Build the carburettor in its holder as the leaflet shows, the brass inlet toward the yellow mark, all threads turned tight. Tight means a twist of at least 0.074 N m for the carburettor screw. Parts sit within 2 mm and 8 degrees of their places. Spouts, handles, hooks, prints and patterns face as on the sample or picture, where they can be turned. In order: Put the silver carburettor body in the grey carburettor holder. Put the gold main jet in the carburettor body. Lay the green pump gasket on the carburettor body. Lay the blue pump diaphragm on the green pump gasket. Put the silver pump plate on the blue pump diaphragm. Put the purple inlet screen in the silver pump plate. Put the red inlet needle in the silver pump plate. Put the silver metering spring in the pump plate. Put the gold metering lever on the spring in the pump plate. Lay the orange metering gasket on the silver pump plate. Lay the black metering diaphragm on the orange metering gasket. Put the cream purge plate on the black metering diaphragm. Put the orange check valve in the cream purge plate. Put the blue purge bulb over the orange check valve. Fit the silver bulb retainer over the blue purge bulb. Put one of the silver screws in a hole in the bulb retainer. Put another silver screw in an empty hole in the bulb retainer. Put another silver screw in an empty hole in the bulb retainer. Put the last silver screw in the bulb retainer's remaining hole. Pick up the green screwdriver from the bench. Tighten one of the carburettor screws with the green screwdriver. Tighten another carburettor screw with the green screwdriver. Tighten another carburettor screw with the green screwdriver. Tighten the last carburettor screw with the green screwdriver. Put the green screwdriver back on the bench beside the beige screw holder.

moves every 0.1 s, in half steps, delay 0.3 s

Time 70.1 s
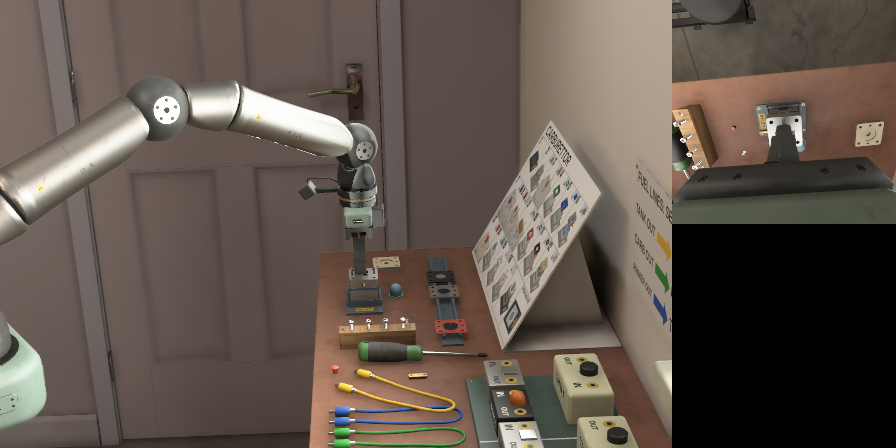C521 R501700707500600500501500600000e425612668

R509534422
R508554437
R506564453
R503554474
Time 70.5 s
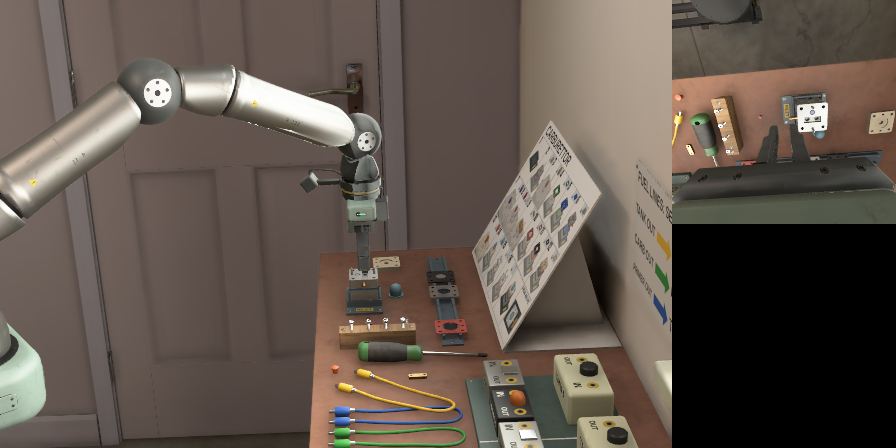C521 R503695693500600500501500600016e425604661

R501538492
R500520500
R500506500
hold
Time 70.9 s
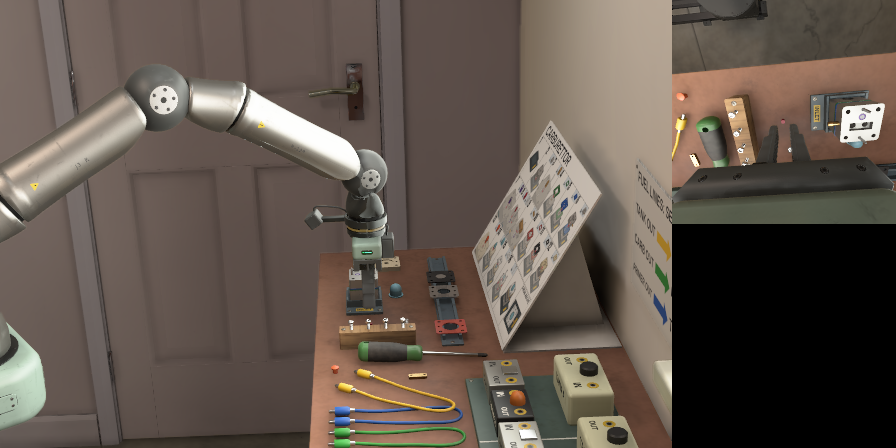C521 R504707683500600500501500600016e428606658

hold
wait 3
R500514500
R500526500
R502526501
